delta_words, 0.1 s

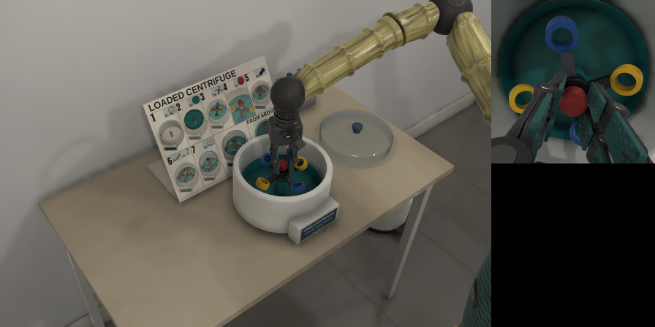R 112 999 1057, 1 100 1, -99 1 -15, 27. Base. Camera 1146, 1 69 72, 100 -1 0

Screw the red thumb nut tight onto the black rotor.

R up 1 cw 26 tipleft 1 close 27 B500500500
